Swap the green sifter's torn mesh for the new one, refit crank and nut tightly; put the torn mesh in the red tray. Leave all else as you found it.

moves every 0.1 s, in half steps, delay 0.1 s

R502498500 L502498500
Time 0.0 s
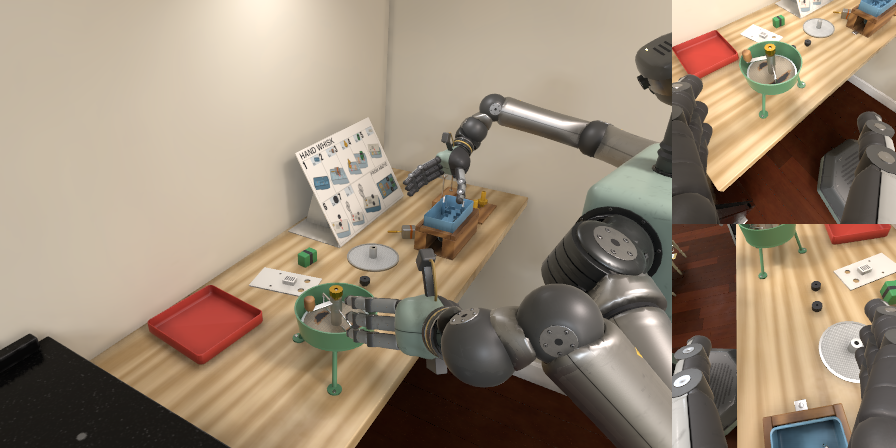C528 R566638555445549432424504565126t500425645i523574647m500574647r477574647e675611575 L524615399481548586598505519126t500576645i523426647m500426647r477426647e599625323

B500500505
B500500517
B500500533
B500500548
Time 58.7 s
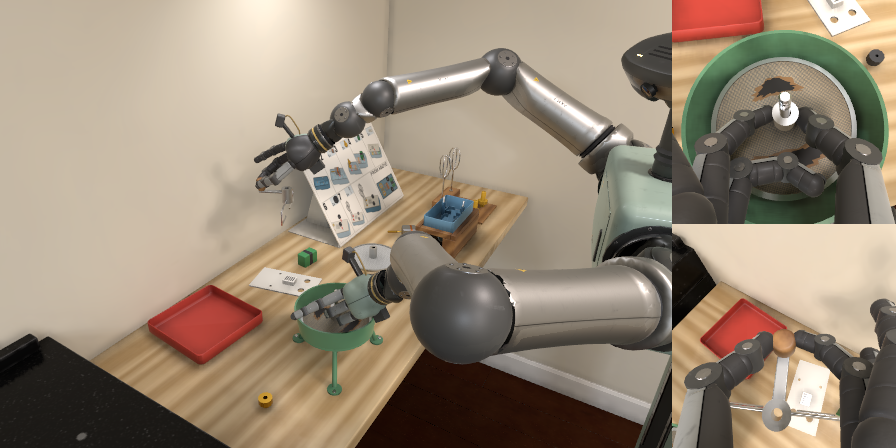C528 R460612518418557501498496600014t500483644i523577645m500515646r477578645e593559537 L502659461449568553575505566016t500519646i523395627m500485647r477522598e533579353

L504416501
L495416505e518456499
L477424510e513460508
L454444516498496500500
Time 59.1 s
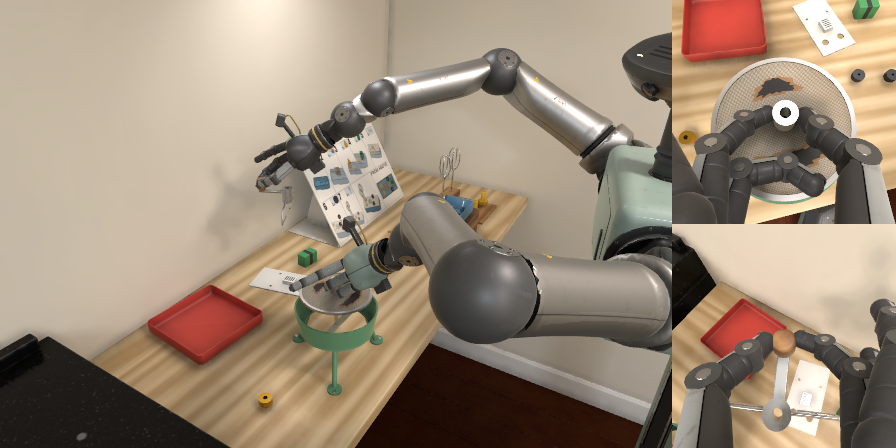C528 R461611518418557501498496600014t500483644i523577645m500515646r477578645e593559537 L502642462449568553575505566016t500519646i523395627m500485647r477522598e537570351

L429472524500494500500
L414492530500494500500
L408502531500494502500
L410506531500494502500e477506555
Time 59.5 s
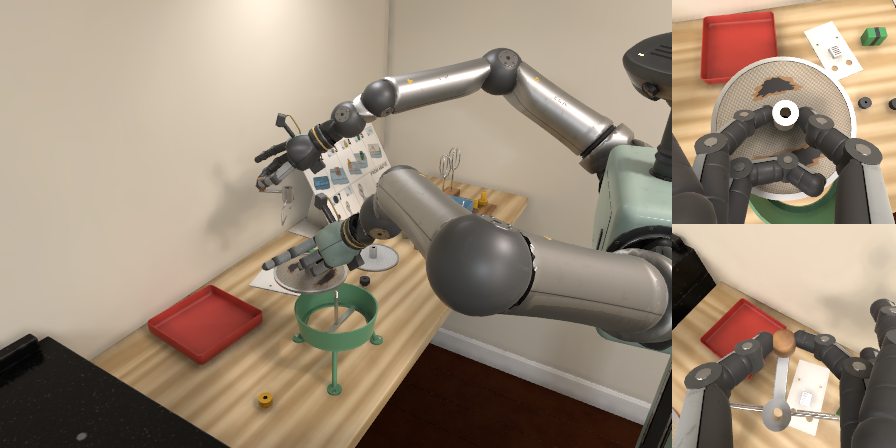C528 R461611518418557501498496600014t500483644i523577645m500515646r477578645e593559537 L487635467448569551573505568016t500519646i523395627m500485647r477522598e535568357

L411514529500494502500
L415522528500492502500
L419534527
L423546527500494500500
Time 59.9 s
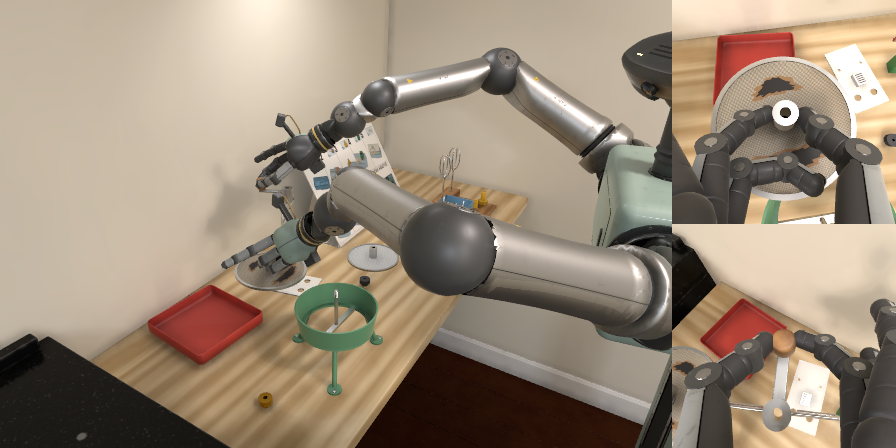C528 R461611518418557501498496600014t500483644i523577645m500515646r477578645e593558537 L467638474445568548569505572016t500519646i523395627m500485647r477522598e530570369

L427556524500494500500
L431562524500494502500
L435564521500494502500
L436566521
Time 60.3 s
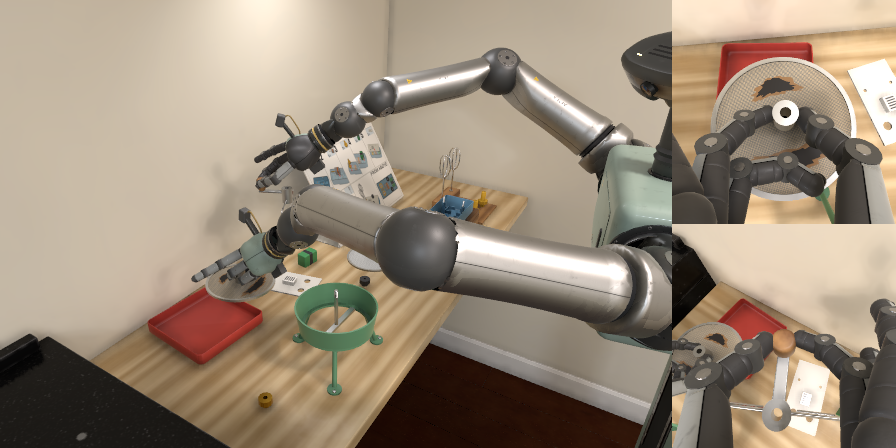C528 R460611518418557501498496600014t500483644i523577645m500515646r477578645e593558537 L450650479444569546567505574016t500519646i523395627m500485647r477522598e526578382

L436568521500496502500
L440564520500494502500
L448556517
L458544513500496502500
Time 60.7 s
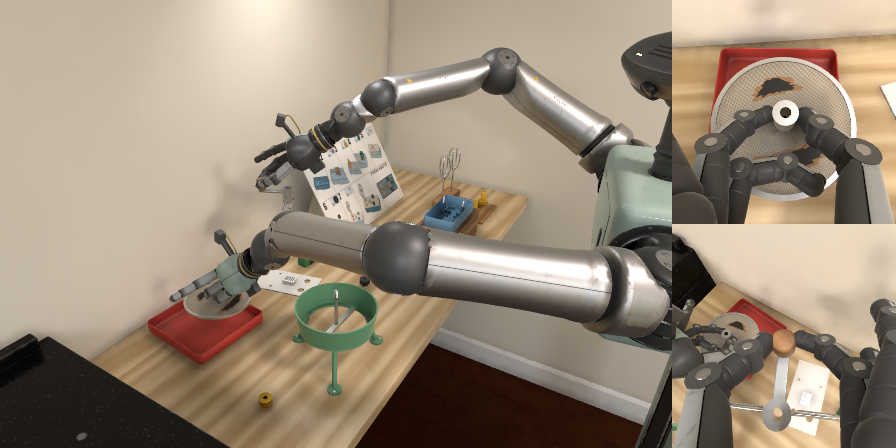C528 R460611518418557501498496600014t500483644i523577645m500515646r477578645e593558537 L436664484442569544564505577016t500519646i523395627m500485647r477522598e523590395

L471530509
L485516507
hold
hold
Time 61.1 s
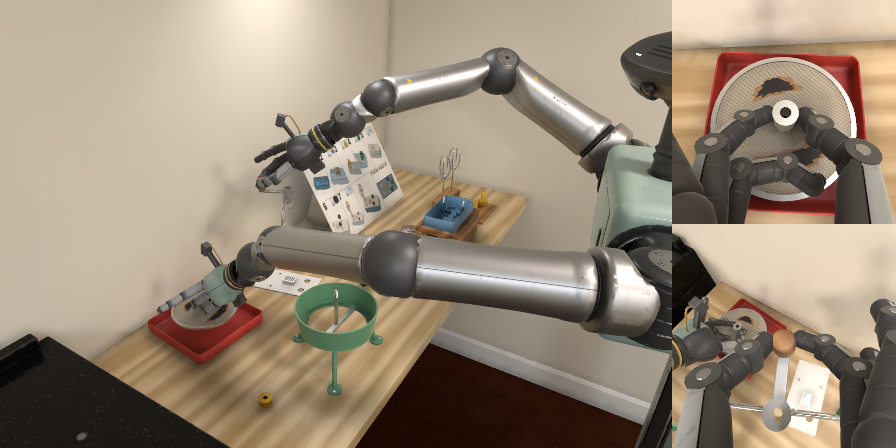C528 R461611518418557501498496600014t500483644i523577645m500515646r477578645e593558537 L428672487441568543563505578016t500519646i523395627m500485647r477522598e524598405

hold
hold
L504514499
L504532499
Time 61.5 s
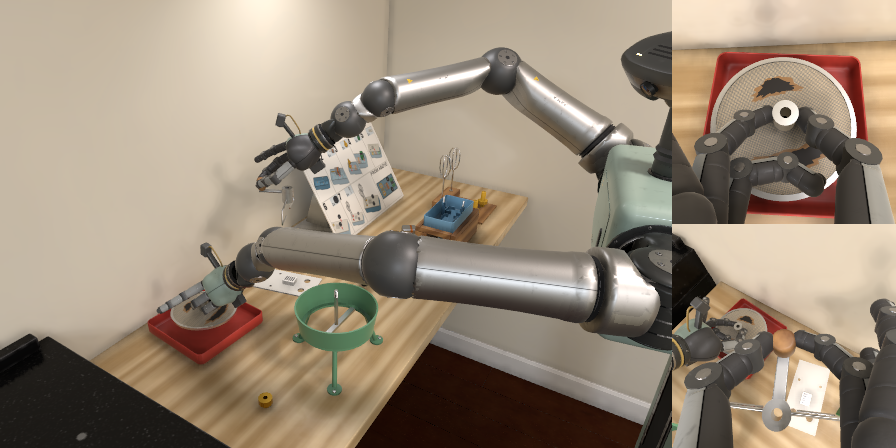C528 R461611518418557501498496600014t500483644i523577645m500515646r477578645e593558537 L428672487441568543563505578016t500519646i523395627m500485647r477522598e524598405

L504542499
L502540498
L504532499
L504520499
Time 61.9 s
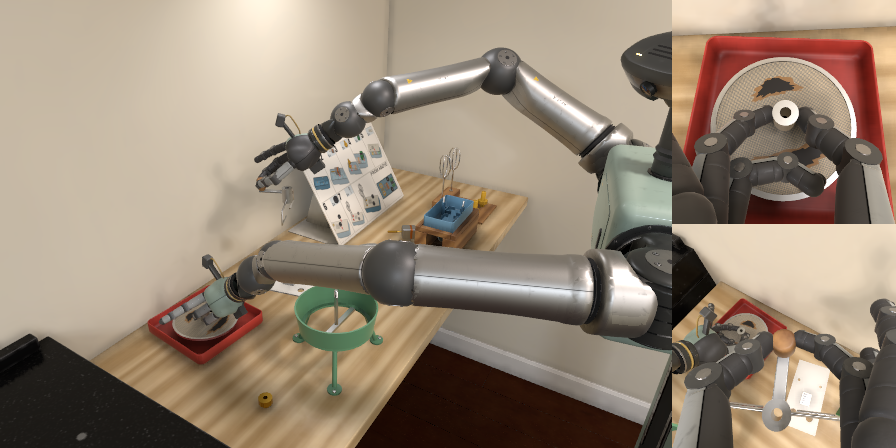C528 R460611518418557501498496600014t500483644i523577645m500515646r477578645e593558537 L428680487441568543563505578016t500519646i523395627m500485647r477522598e524604407

L504506499
hold
hold
hold
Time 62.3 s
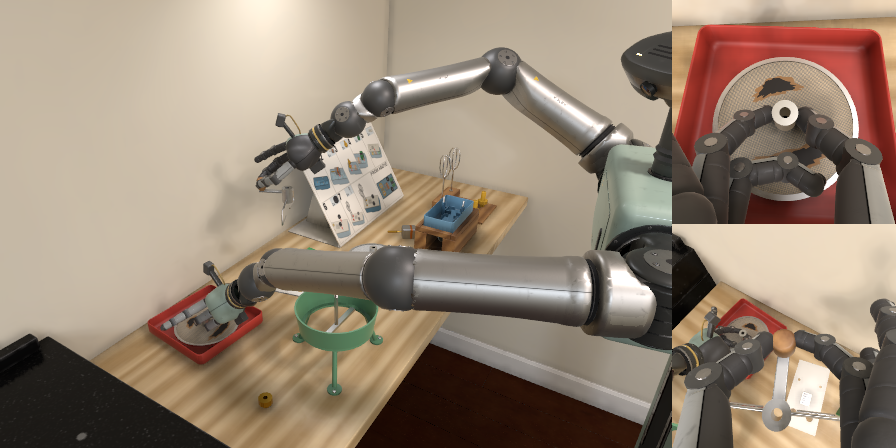C528 R461611518418557501498496600014t500483644i523577645m500515646r477578645e593558537 L428683487441568543563505578016t500519646i523395627m500485647r477522598e524606408

hold
hold
L504498497
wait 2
L502498498
hold
Lt500510500m500491500
L504498499t500513499m500493499
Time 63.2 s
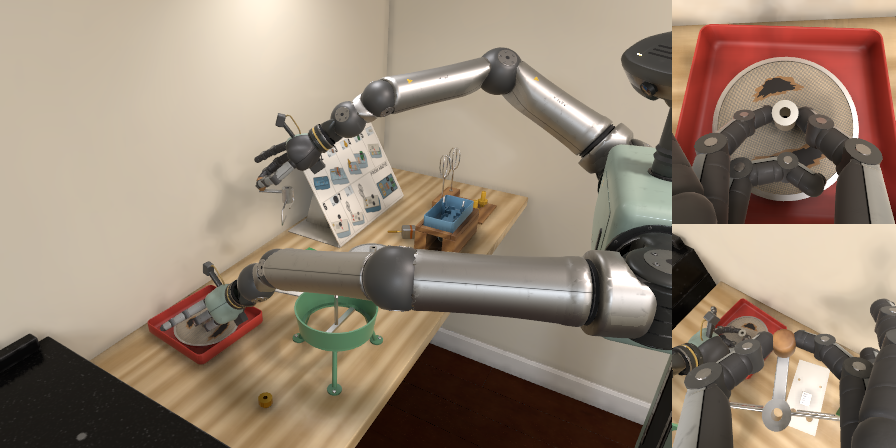C528 R461611518418557501498496600014t500483644i523577645m500515646r477578645e593558537 L428684487441568543563505578016t500519646i523395627m500485647r477522598e524606407

Lt500511498
Lt500513498m500492499
Lt500506499m500491500
Lt500502500
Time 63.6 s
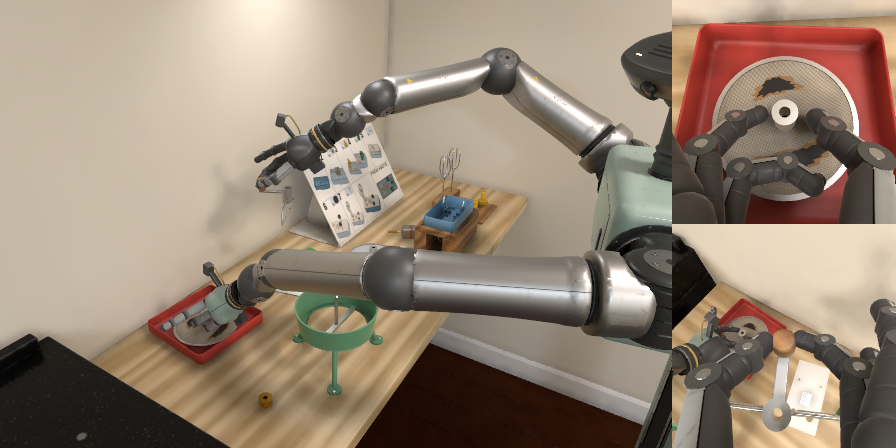C528 R461611518418557501498496600014t500483644i523577645m500515646r477578645e593558537 L428684487441568543563505578034t500530645i523395627m500478646r477522598e524606407

hold
hold
Lt500499500
Lt500499500
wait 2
L504474499
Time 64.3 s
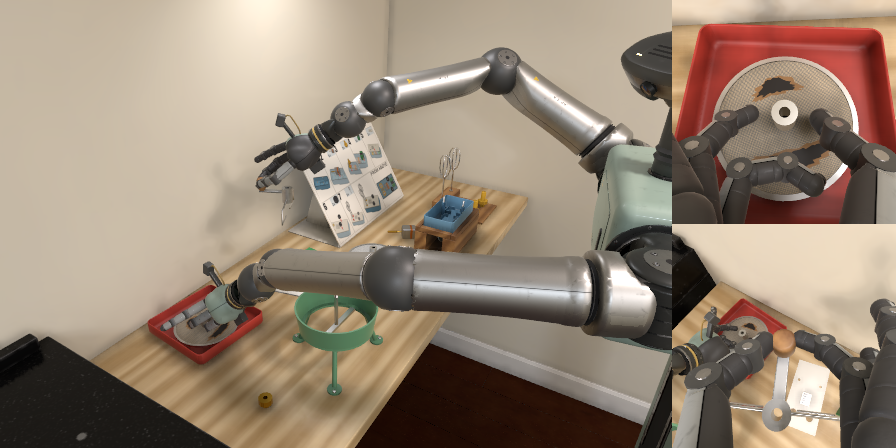C528 R461611518418557501498496600014t500483644i523577645m500515646r477578645e593558537 L428684487441568543563505578044t500532645i523395627m500470646r477522598e524606407

L506450501
L525438514500504500500
L548444531500510500500
L571464551500514500500
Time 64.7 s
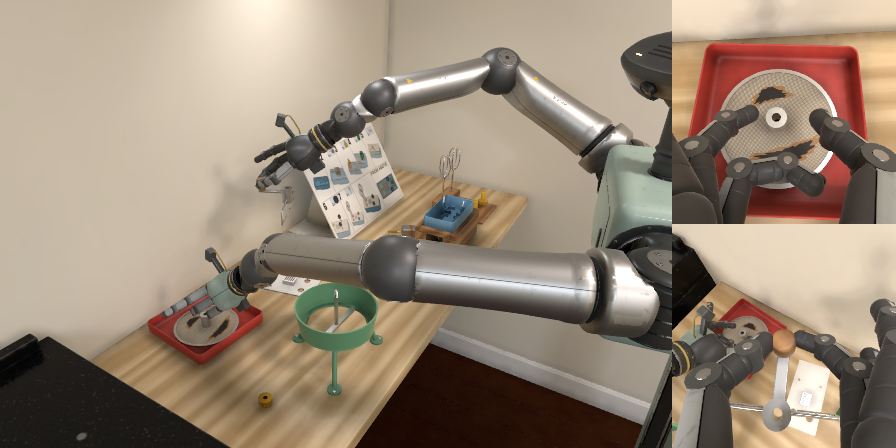C528 R461611518418557501498496600014t500483644i523577645m500515646r477578645e593558537 L433673490442568545565505575043t500532645i523395627m500470646r477522598e523597404

L587490563500516500500
L595500572500518500500
L593500572500520500500
L595498572500520500500
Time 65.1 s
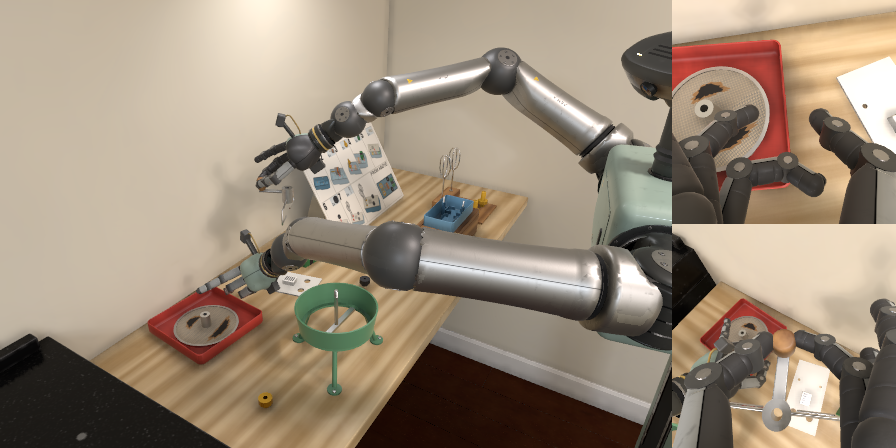C528 R461611518418557501498496600014t500483644i523577645m500515646r477578645e593558537 L450672503448568551573505568043t500532645i523395627m500470646r477522598e524594404

L595500570500520500500
L597500569500520498500
L595500570500518498500
L595500570500518500500
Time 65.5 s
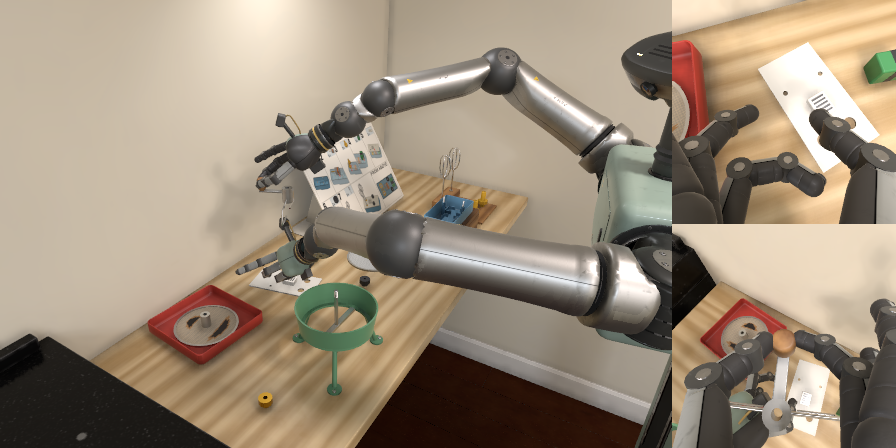C528 R461611518418557501498496600014t500483644i523577645m500515646r477578645e593558537 L470672518456568558583505556043t500532645i523395627m500470646r477522598e525592408

L595500570500520500500
L593500570500520500500
L593500570500520500500
L595502570500518500500
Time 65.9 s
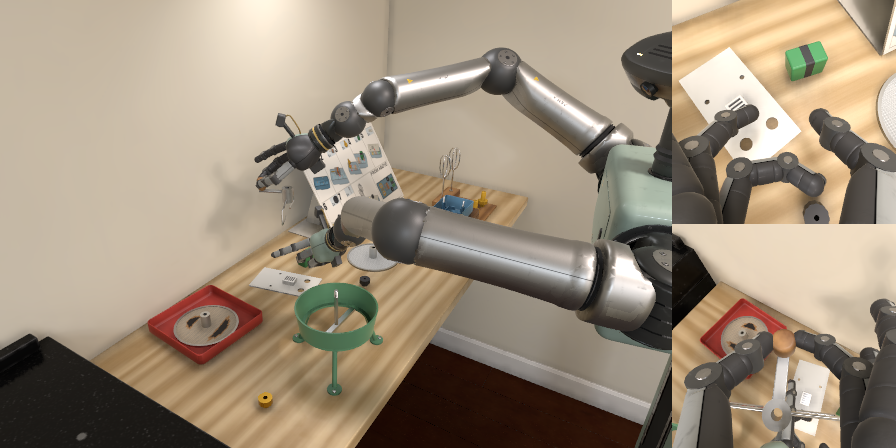C528 R461611518418557501498496600014t500483644i523577645m500515646r477578645e593558537 L491672533465568564590505544043t500532645i523395627m500470646r477522598e527591417

L595500570502518500500
L595500570502520500500
L592500568500520500500
L585500563500518500500
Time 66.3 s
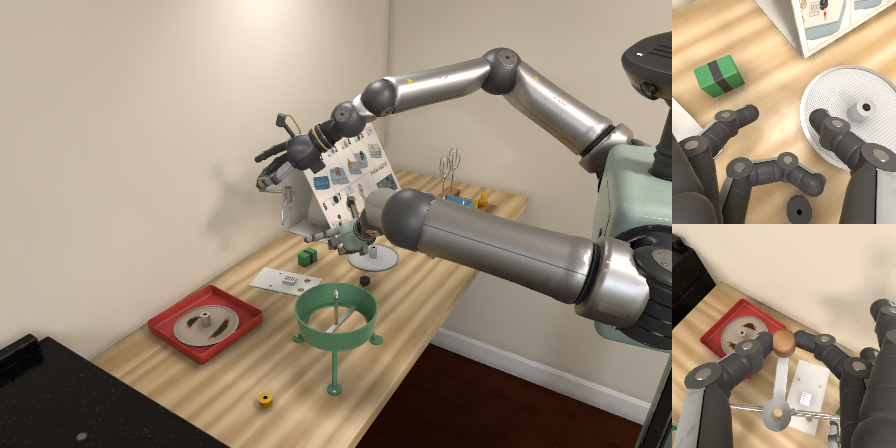C528 R461611518418557501498496600014t500483644i523577645m500515646r477578645e593558537 L512673549475568569595505530043t500532645i523395627m500470646r477522598e532592427

L574500555500514500500
L555498540500510500500
L536498524500508500500
L518498509
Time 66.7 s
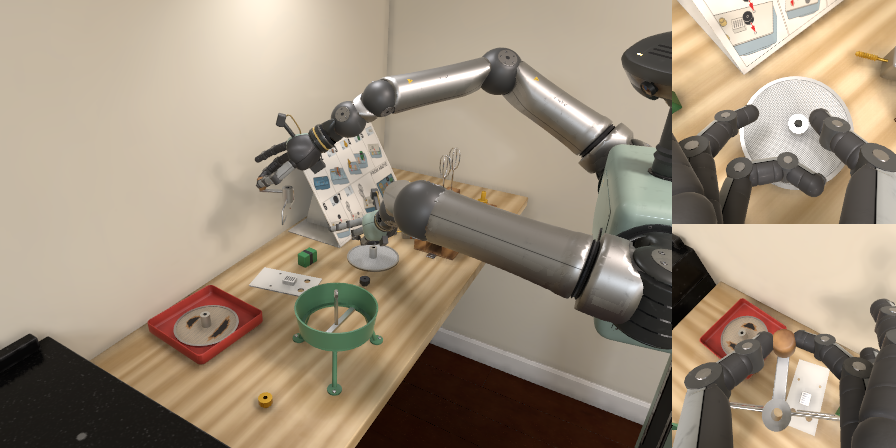C528 R461611518418557501498496600014t500483644i523577645m500515646r477578645e593558537 L526673560481568570598505521043t500532645i523395627m500470646r477522598e538593438

L506498501
hold
hold
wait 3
L499498496
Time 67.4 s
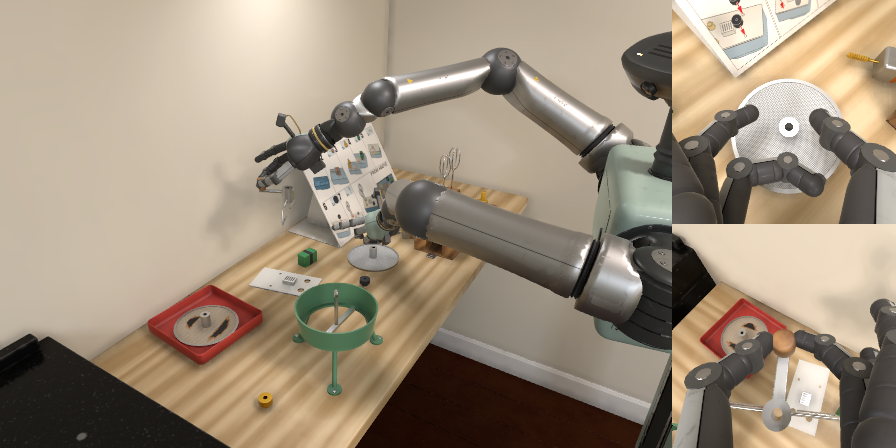C528 R461611518418557501498496600014t500483644i523577645m500515646r477578645e593558537 L528673561482568571598505520043t500532645i523395627m500470646r477522598e539594439

hold
hold
hold
L506510497
L508526497
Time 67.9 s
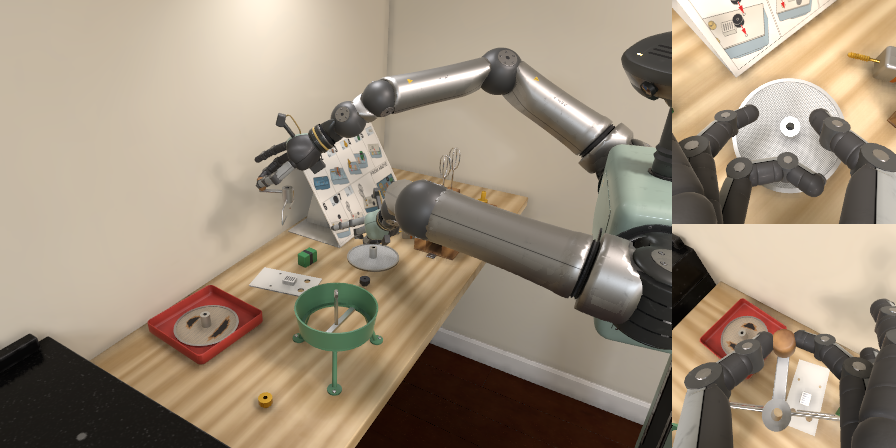C528 R461611518418557501498496600014t500483644i523577645m500515646r477578645e593558537 L527674561482568571598505520043t500532645i523395627m500470646r477522598e539594439

L510538496
L508540497
L506534497
L504524497
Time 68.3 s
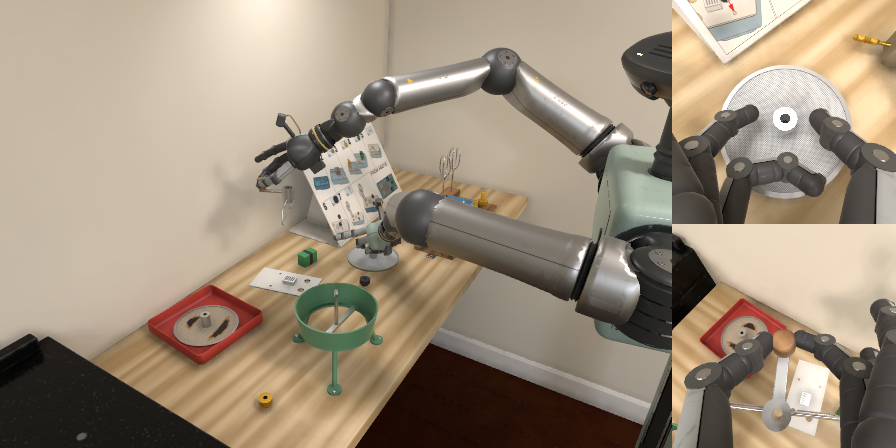C528 R461611518418557501498496600014t500483644i523577645m500515646r477578645e593558537 L529682560482569571598505520043t500532645i523395627m500470646r477522598e539598440

L502510498
Rt500523489m500464478
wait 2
Lt500486500m500508501
hold
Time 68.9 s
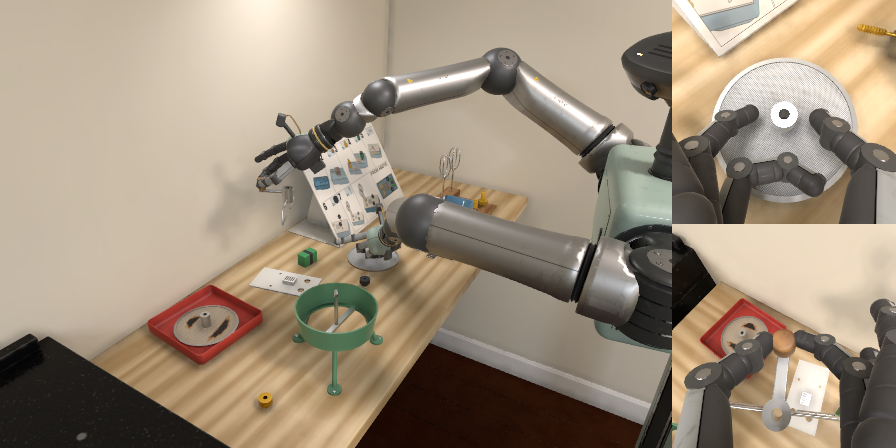C528 R461611518418557501498496600014t500483644i523577645m500515646r477578645e593558537 L529684560482568571598505520043t500531645i523395627m500470646r477522598e539601440

Lt500488500m500508501
Lm500509500
Lm500508499
hold
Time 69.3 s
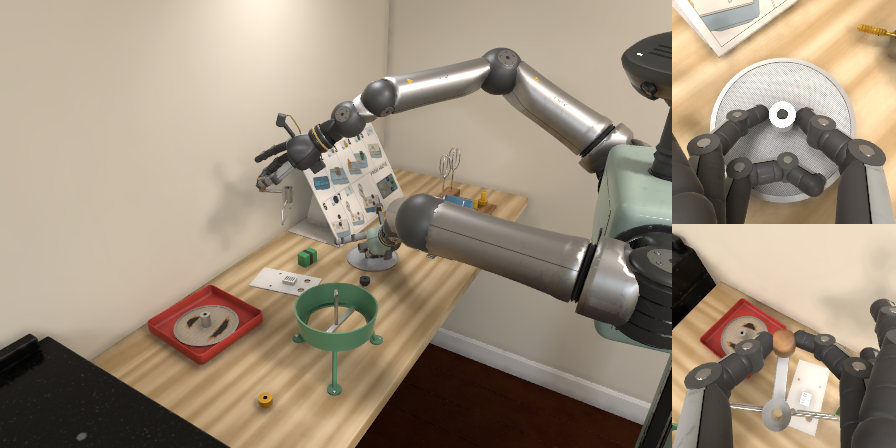C528 R461611518418557501498496600014t500483644i523577645m500515646r477578645e593558537 L529684560482568571598505520021t500519645i523395627m500480648r477522598e539601440

Lm500507498
Lt500498500m500510498
Lt500497500m500512497
Lt500495499m500512496
Lt500493498m500512495
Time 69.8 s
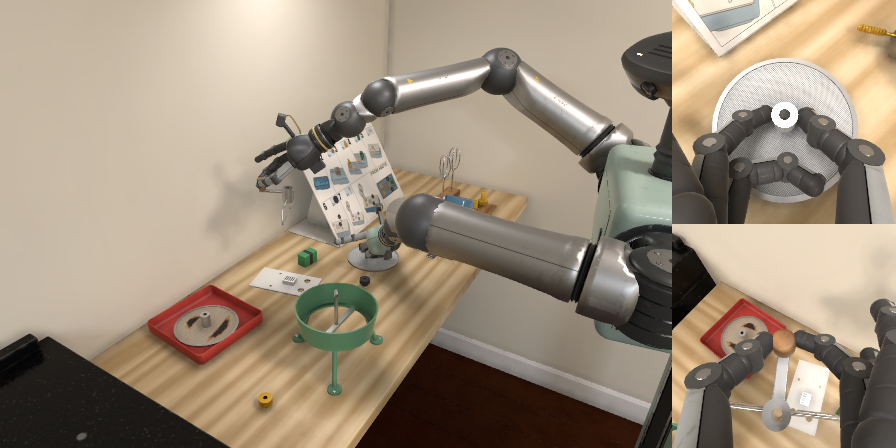C528 R461611518418557501498496600014t500483644i523577645m500515646r477578645e593558537 L529684560482568571598505520018t500520646i523395627m500484647r477522598e539601440

Lt500491497
L502494498
L502478498
L502454498
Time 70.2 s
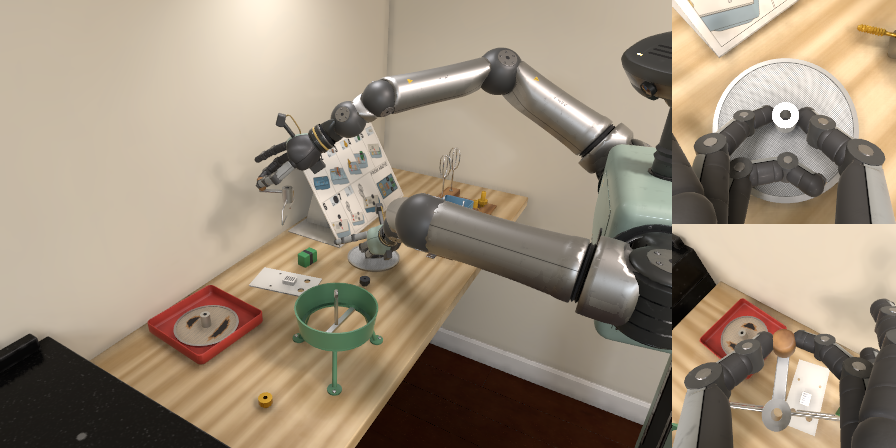C528 R461611518418557501498496600014t500483644i523577645m500515646r477578645e593558537 L529684560482568571598505520017t500520645i523395627m500485647r477522598e539600440

L498434490
L496420478500498500500
L491420457500494500500
L488424439502490500500
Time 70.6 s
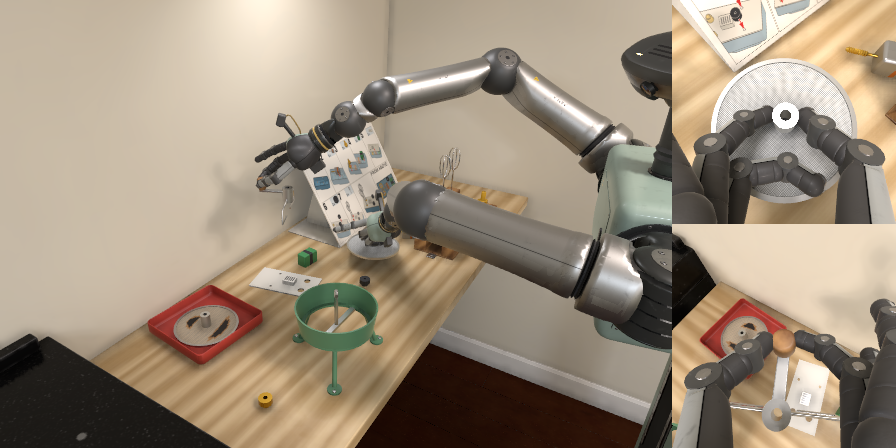C528 R461611518418557501498496600014t500483644i523577645m500515646r477578645e593558537 L528669557481568571598505521017t500520645i523395627m500485647r477522598e536588434

L484428428502490500500
L481428422500490500500
L481430422500488500500
L483432424500488500500
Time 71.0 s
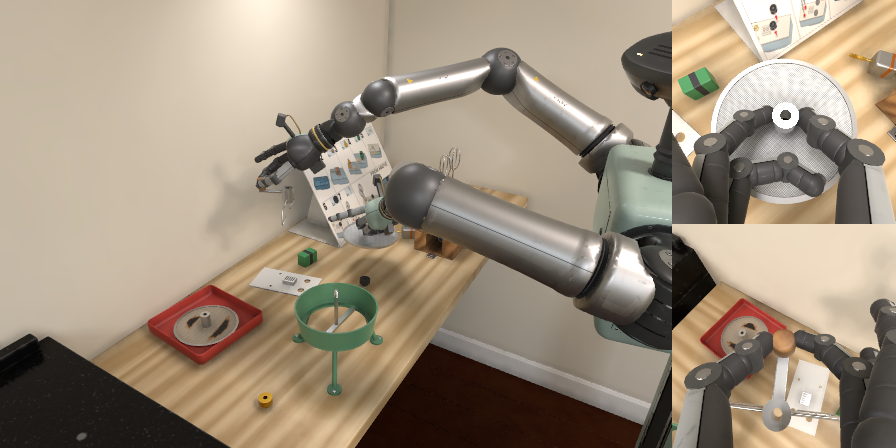C528 R461611518418557501498496600014t500483644i523577645m500515646r477578645e593558537 L525656544476568570596505528017t500520645i523395627m500485647r477522598e532579423

L483436422498488500500
L480438418500488500500
L480446414500488500500e500462425
L479454410500486500500
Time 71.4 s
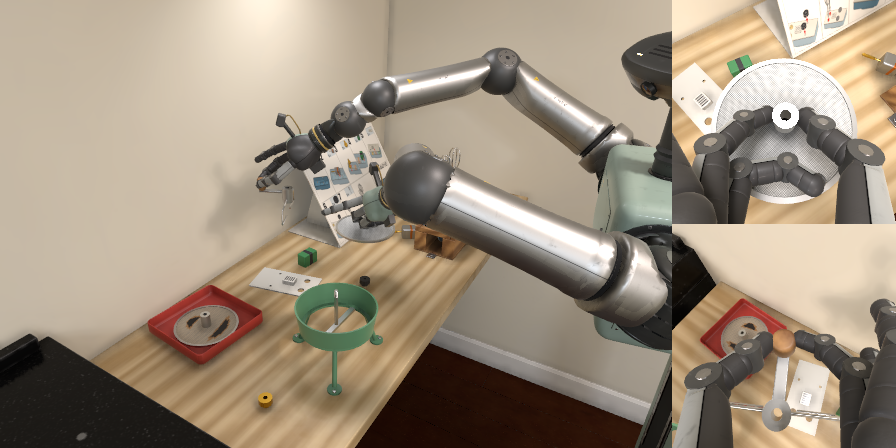C528 R461611518418557501498496600014t500483644i523577645m500515646r477578645e593558537 L520642527470568567593505537017t500520645i523395627m500485647r477522598e530569407

L479462406500486500500
L478472404500486500500
L476480403498484500500
L478490402498484498500
